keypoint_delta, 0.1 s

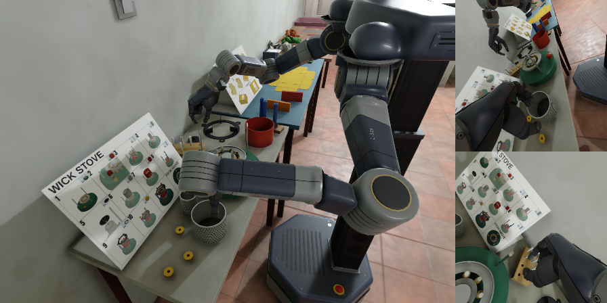R -124 479 859, -1 100 0, -100 -1 -4, 9, tips 15 30 124, 15 64 126, 6 43 71, -10 41 64, -22 39 59. L -54 496 446, 0 100 0, 6 0 -100, 39, tips 15 -20 124, 23 -73 126, 6 -74 126, -10 -40 65, -21 -39 60. Base. Camera 700, -3 59 80, 100 4 0

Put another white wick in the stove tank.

R462502519496500504506500497t500500500i500500500m500500502r500499501l500500500 L500500500500500496500500505t500500500i500500500m500500500r500500500l500500500 B500500500
